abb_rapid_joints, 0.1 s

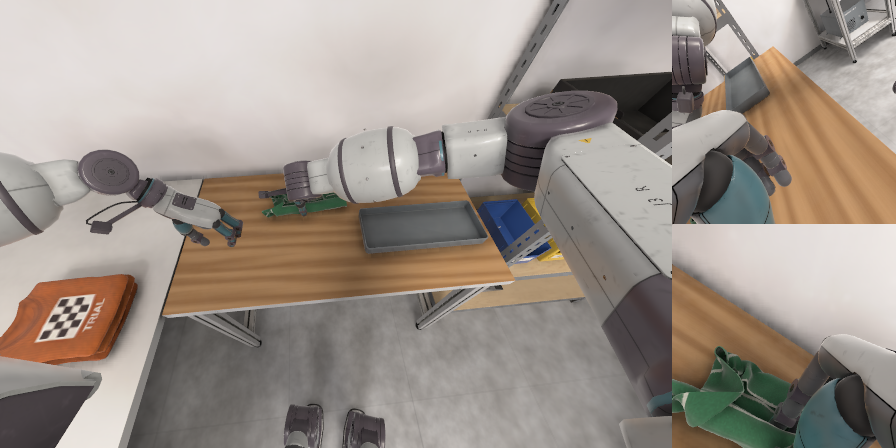R joints 105 11 -112 98 37 -65 95, 677 185 822, 2 1 -100, 98 22 2, 17, tips 19 26 155, 30 62 155, 5 65 155. L joints 73 89 -73 122 111 -48 -61, 463 360 899, 0 0 -100, -20 98 0, 49, tips 21 -23 153, 30 -92 155, 5 -93 154. Torso joints 481. Camera 185 9 1433, 57 7 -82, 13 -99 0
T_ROB_R: MoveAbsJ [105.3,11.2,-111.8,97.5,37.2,-64.8,94.7], vmax, fine, tool0;
T_ROB_R: g_MoveTo 17.4;
T_ROB_R: Set_thumb [19.2,25.6,154.9];
T_ROB_R: Set_index [29.7,62.1,154.6];
T_ROB_R: Set_middle [4.6,64.7,155.5];
T_ROB_L: MoveAbsJ [73.3,88.8,-72.6,122.0,110.8,-48.2,-60.9], vmax, fine, tool0;
T_ROB_L: g_MoveTo 48.5;
T_ROB_L: Set_thumb [21.4,-23.4,153.3];
T_ROB_L: Set_index [29.9,-92.0,154.7];
T_ROB_L: Set_middle [5.4,-92.6,154.4];
Set_torso [481.0];

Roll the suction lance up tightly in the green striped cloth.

T_ROB_R: MoveAbsJ [104.9,11.2,-112.2,97.4,36.1,-64.8,95.1], vmax, fine, tool0;
T_ROB_R: g_MoveTo 2.2;
T_ROB_R: Set_thumb [24.6,67.6,142.9];
T_ROB_R: Set_index [28.8,42.9,146.6];
T_ROB_R: Set_middle [6.2,53.4,150.1];
T_ROB_L: MoveAbsJ [73.3,88.7,-72.6,121.9,110.8,-48.3,-60.9], vmax, fine, tool0;
T_ROB_L: Set_thumb [21.7,-23.1,153.3];
T_ROB_L: Set_index [30.0,-92.4,154.8];
T_ROB_L: Set_middle [5.8,-91.9,154.5];
